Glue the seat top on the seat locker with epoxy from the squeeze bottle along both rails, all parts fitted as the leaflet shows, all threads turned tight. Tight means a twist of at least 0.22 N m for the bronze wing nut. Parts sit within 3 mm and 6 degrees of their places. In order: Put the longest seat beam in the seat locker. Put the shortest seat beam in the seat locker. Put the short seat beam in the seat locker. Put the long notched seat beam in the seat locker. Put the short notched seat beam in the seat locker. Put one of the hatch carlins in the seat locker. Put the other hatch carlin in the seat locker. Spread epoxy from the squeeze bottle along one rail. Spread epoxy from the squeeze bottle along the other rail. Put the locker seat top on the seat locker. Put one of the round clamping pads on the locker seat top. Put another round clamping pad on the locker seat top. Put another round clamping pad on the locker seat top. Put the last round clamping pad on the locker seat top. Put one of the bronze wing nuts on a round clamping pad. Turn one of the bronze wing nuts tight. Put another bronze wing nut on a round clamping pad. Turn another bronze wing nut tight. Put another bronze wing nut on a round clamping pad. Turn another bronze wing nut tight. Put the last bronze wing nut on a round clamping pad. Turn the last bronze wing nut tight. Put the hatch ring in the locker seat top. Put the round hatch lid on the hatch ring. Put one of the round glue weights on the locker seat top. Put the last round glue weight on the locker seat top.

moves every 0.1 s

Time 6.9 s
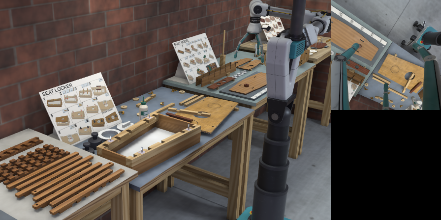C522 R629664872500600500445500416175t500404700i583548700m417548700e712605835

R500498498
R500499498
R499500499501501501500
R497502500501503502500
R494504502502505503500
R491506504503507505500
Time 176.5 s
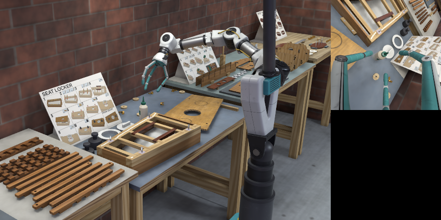C522 R479692812464576446407477530091t500448699i545526699m455526699e593627830

B502500500
B511499499
B523498497
B530497496
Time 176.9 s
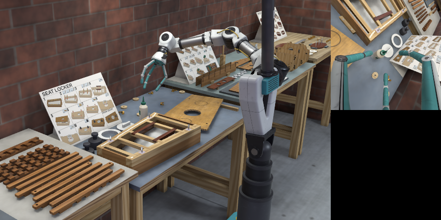C522 R476692815463576447407476530091t500448699i545526699m455526699e590627832

B524498497
hold
hold
hold
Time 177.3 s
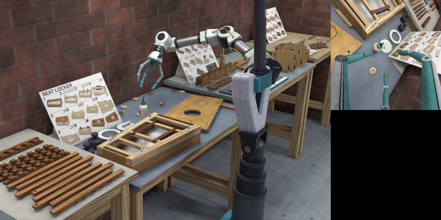C522 R472692820463576446408477530091t500448699i545526699m455526699e586627837

hold
hold
hold
hold
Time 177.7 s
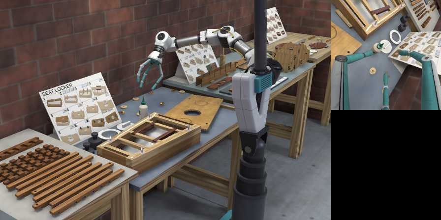C522 R472692820463576447408477530091t500448699i545526699m455526699e586627836

hold
hold
R502504498498495505500m499501500
R504511498495489510500t500499500i501501500
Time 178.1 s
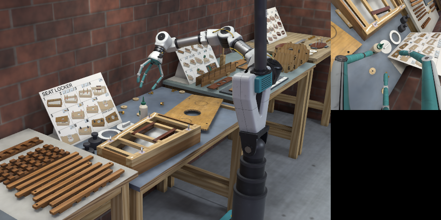C522 R472693820463575445407475528092t500448699i545526699m455526699e586627837

R507521498491481518500
R509528498488475525500t500498500i502501500m498501500
R510533497486473530500
R511535497485474534500t500498500
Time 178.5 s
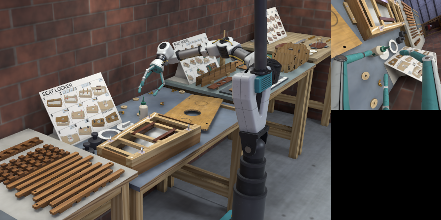C522 R475700818463558428411455510096t500446699i547527699m453527699e587642839

R511536496485476537500i501501500
R512536495485479539500
R513535493486483538500
R513533492487487534500
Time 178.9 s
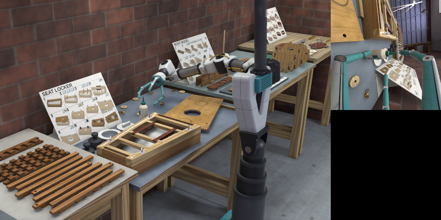C522 R478709816463530412434425502097t500445699i548528699m453527699e583665837

R510529493491491525500
R507525495
R503516496
hold
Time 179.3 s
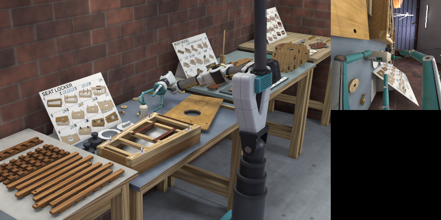C522 R480716815465518408448415503097t500445699i548528699m453527699e579678831

hold
R502500497500500500500
hold
hold
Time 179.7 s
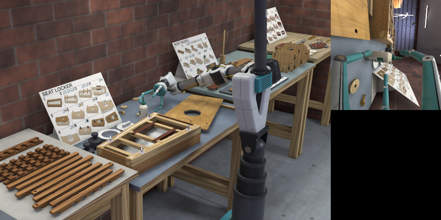C522 R480717815465518408448415503097t500445699i548528699m453527699e578679830

hold
hold
hold
R502498497
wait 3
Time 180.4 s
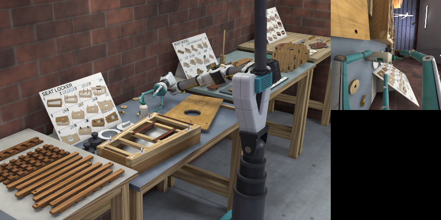C522 R480717815465518408448415503097t500445699i548528699m453527699e578679831

hold
R500500493t500503500i497498500m503498500
R498503488t500510500i489493500m512493500
R495506481t500505500i496498500m504498500
R492509476t500508500i491495500m509495500
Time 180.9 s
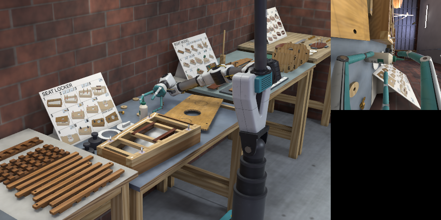C522 R479718812465518408448415503081t500452699i541524699m460523699e579679831

R491510474t500500501i501501500m498501500
R491510474t500499500
R493510476
R494509479
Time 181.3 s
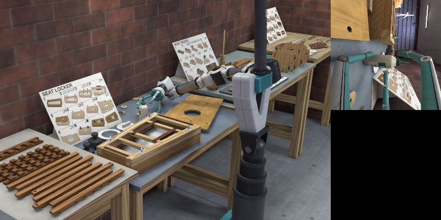C522 R476722805465518408448415503082t500452699i541524699m459523699e579680831

R495507482
R496505485t500501500
hold
R499501494
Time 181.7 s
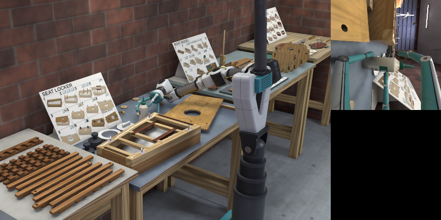C522 R475724801465518408448415503082t500453699i541524699m459523699e579682830

hold
hold
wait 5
R500499499
hold
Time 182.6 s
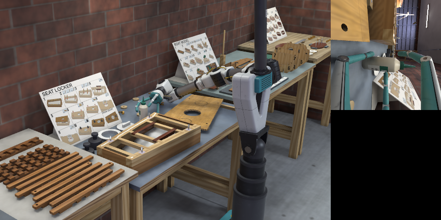C522 R475724801465518408448415503082t500453699i541524699m459523699e579682830

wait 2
R501498498
hold
Rt500503500i498498500m502499500
Rt500508500i493496500m507496500
Rt500512500i490494500m510494500
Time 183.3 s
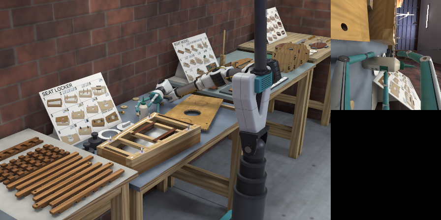C522 R475724801465518408448415503075t500457699i539522699m461522699e579682830

Rt500512500i490494500m510494500
Rt500502500i497498500m503498500
Rt500504499i494496499m508496499
Rt500508498i489494497m513493497
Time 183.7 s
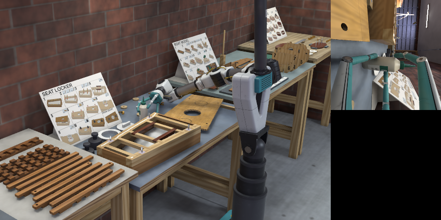C522 R475724801465518408448415503059t500465699i530517699m468519699e579682830

hold
Rt500510499i489496498m515491497
Ri491498499m516490497
Ri491499499m515490497
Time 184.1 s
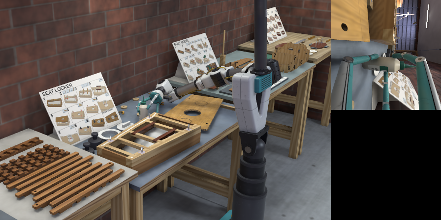C522 R475724801465518408448415503053t500468699i527513699m468519699e579682830

Rt500508498m514490497
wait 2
R501490498i491500499
R501479498e504487507
R503464496502500504500i491501498
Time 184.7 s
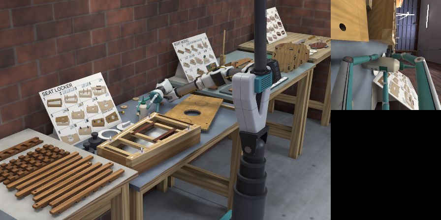C522 R475722801464518408448415503052t500469698i525513699m467517700e580681831

R506453492505499510500
R515448483512497524500i492503498m516491496
R525449473520495539500
R535458462526493550500i493496498m517493497
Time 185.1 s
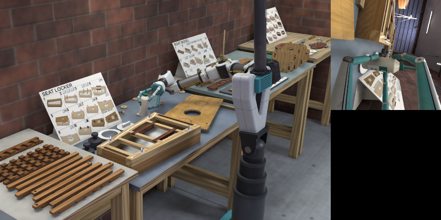C522 R477709797463520409464407494052t500469698i524514698m466517700e590672839

R542467454530491557500
R547477449532490559500
R549483446533489559500i491500498m515492497e565505510
R551488445534488558500
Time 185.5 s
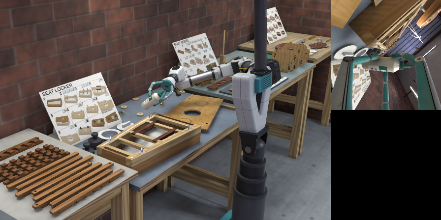C522 R490701784457525413524410463051t500469698i526511698m468518700e611671845

R551489444535487558500
R551491443536486557500i490501499m514491497
R551491444537486557500
R551492444538485556500
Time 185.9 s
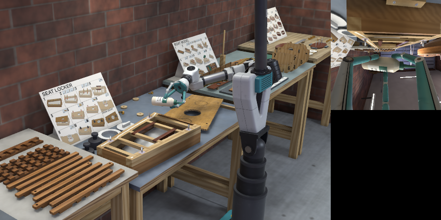C522 R506699767452529417572460444051t500469698i525512698m467518700e628673845

R551492444538485555500
R549492445538485552500
R545494449536485548500e533497496
R535501461528488536500i489501497m515490496
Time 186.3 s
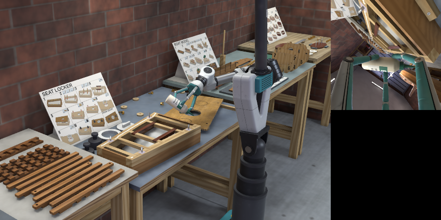C522 R520697751446533422584528454051t500470698i525512699m467518700e640674844

R523508474518492523500
R512510486509496512500
hold
R501502497501499502500
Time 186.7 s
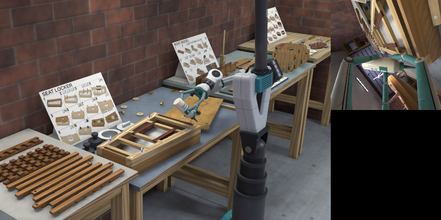C522 R526700745444534424579551465051t500471698i524513698m466518700e644674843

hold
R500499498
hold
R500499497
R498504496
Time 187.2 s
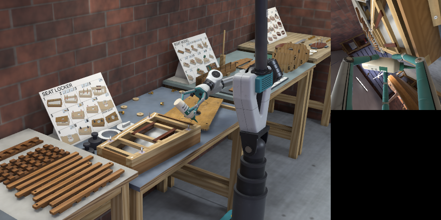C522 R526700745445534424579552466051t500471698i524513698m466518700e644675843

R497509494501500501500
R497511494
R497509495
R495505494
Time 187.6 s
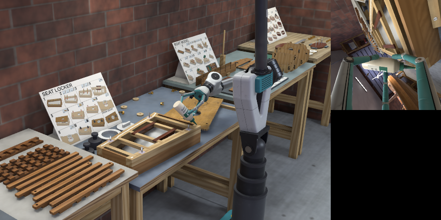C522 R525703744444534424578552466051t500471698i524513698m466518700e643676843

R491501492
R488499490
R486499489
R485499487i490501498m516489496
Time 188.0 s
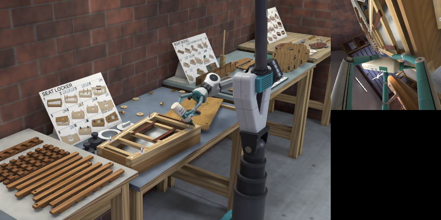C522 R522704742445534424578552466051t500471698i524513698m466518700e638678843

R484499486
R486499485
R487497486
R486495489
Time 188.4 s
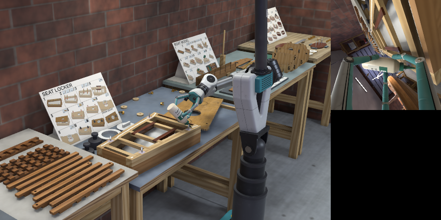C522 R518704738445534424578552466051t500471698i524514698m466518700e630678844

R485492491
R484492491
R485494489
R487496486
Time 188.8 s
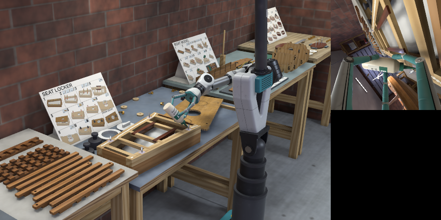C522 R513702736445534424578552466051t500471698i524514698m466518700e624678844

R491499483
R497502480
R502505479
R502504480
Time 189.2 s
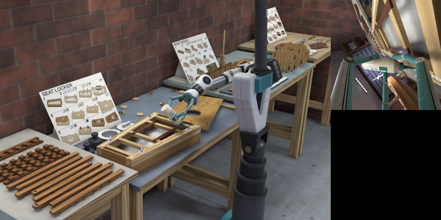C522 R511703731445534424578552466051t500471698i524514698m466518700e618677844

R498502484
R492500484t500504499m517491496e481494500
R487499482
R484499480
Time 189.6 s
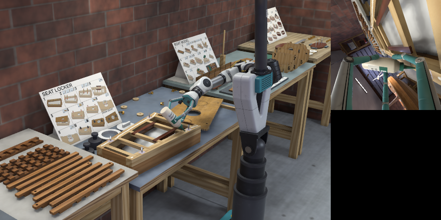C522 R509704726444534424578552466051t500471698i524514698m466519700e612675844

R483499479
R483499478
R483499479
R483498478
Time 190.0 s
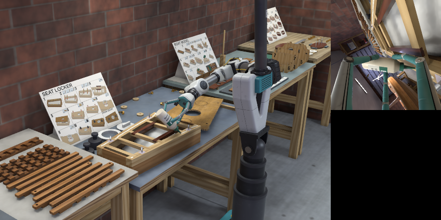C522 R504704720445534424578552466051t500471698i524514698m466519700e601671842

R484498478
R483498478
R483499478
R483498478
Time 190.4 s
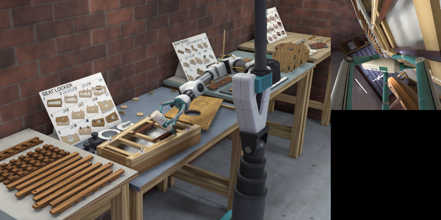C522 R499704714445534424578552466051t500471698i524514698m466519700e590666840

R484499478
R484498478e473491488
R484499478e476501487
R484499478
